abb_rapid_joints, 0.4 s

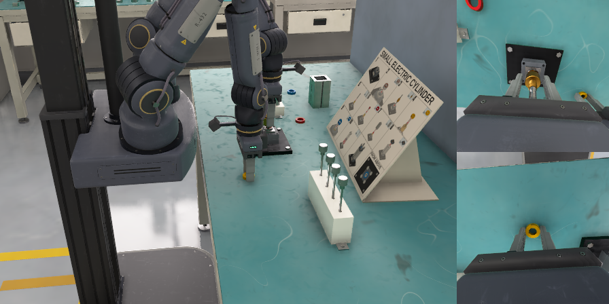R joints -20 41 -21 135 -42 10 44, 305 -181 14, 0 0 -100, -3 100 0, 30. L joints -27 46 4 108 -31 42 58, 390 3 82, 0 0 -100, 2 -100 0, 43. Torso joints 528. Base. Camera 136 -1270 680, 9 87 -48, 99 -11 -1
T_ROB_R: MoveAbsJ [-20.4,40.8,-21.3,135.4,-42.4,9.5,44.3], vmax, fine, tool0;
T_ROB_R: g_MoveTo 29.9;
T_ROB_L: MoveAbsJ [-27.3,45.8,4.4,107.5,-31.3,41.9,58.1], vmax, fine, tool0;
T_ROB_L: g_MoveTo 43.3;
Set_torso [528.2];
Set_base [0.0,0.0,0.0];

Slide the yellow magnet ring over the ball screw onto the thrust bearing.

T_ROB_R: MoveAbsJ [-19.3,36.7,-18.8,135.7,-41.3,13.7,42.9], vmax, fine, tool0;
T_ROB_R: g_MoveTo 0.0;
T_ROB_L: MoveAbsJ [-27.6,39.5,6.8,106.1,-27.9,49.6,55.6], vmax, fine, tool0;
Set_base [0.1,0.1,0.0];
